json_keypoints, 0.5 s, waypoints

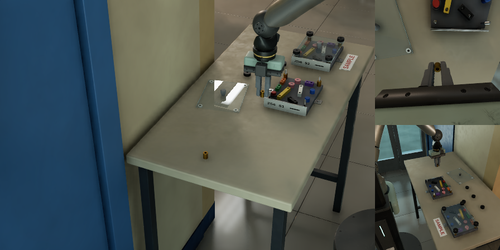R 206 -454 897, 0 0 -100, -10 100 0, 13. Camera 1689 48 1849, -73 -38 -57, -44 90 -3
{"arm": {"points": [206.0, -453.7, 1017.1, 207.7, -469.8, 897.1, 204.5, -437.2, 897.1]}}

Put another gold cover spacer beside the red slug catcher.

{"arm": {"points": [121.6, -459.4, 1006.6, 121.9, -469.7, 886.6, 122.1, -449.3, 886.6]}}
